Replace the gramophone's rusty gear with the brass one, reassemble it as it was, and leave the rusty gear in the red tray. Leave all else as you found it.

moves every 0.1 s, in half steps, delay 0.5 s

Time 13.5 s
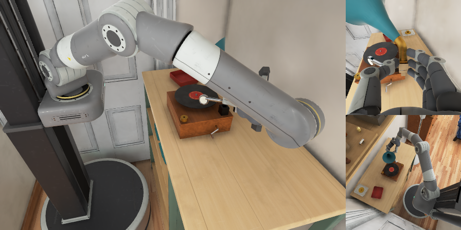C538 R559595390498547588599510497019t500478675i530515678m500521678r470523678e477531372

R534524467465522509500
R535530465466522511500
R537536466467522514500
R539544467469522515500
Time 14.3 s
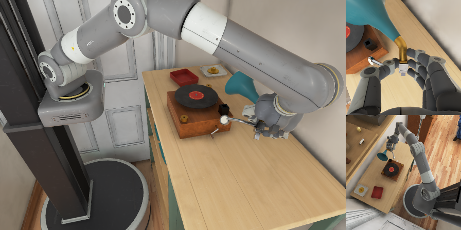C538 R575608374510585552590515459019t500478675i530515678m500521678r470523678e483528385

R502534496
R500522500
R500510500
hold
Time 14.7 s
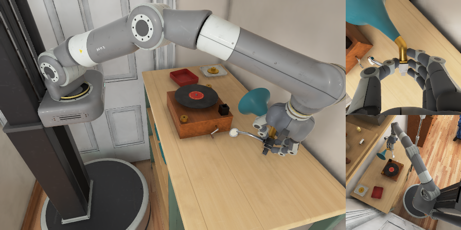C538 R581619369505593537582517446019t500478675i530515678m500521678r470523678e490539388

Rt500529486m500482493
hold
R498500499t500523490i500487495m500486495r500486495
Rt500508498i500496499m500495499r500495499
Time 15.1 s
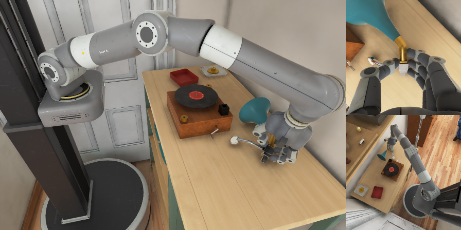C538 R582623369505593536582516446019t500478675i530515678m500521678r470523678e491541388

Rt500499500i500501500m500501500r500501500
Rt500498500i500502500m500502500r500502500
Rt500497500i500503500m500503500r500503500
Rt500497500i500504500m500504500r500504500
Rt500491500i500513500m500508500r500508500
Rt500493500m500506500r500504500
hold
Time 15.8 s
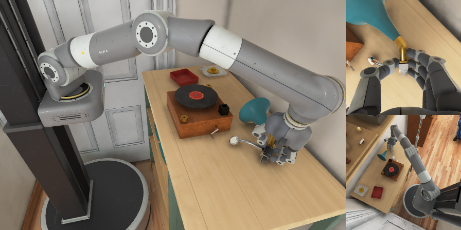C538 R581623369505593536582516446024t500476676i530517678m500523679r470524678e491541388

Rt500497500
Ri500501500
Rt500498500
hold
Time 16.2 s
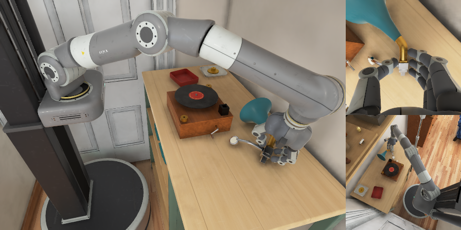C538 R581623369505593536582516446036t500470676i530526678m500529679r470530678e491541388

hold
R500496500
R500472500t500499500
R499448502t500500499
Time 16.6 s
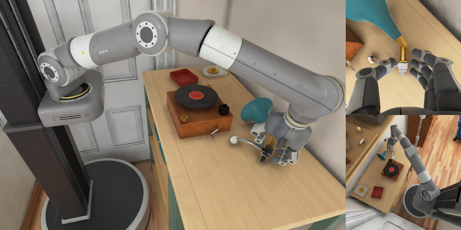C538 R581623369505593536582516446039t500467676i530530678m500530679r470530678e491541388

R497436503t500501500
R495440506500502500500
R482454520497508501500
R464466536493512501500t500501500
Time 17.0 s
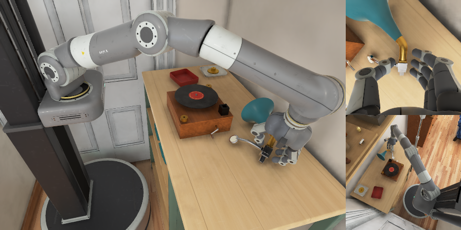C538 R581623369505593536582516446041t500466676i530530678m500530679r470530678e491540388

R450470552490516502500
R443472560488520503500e445402578
R436472565488524503500
R431472572487526505500
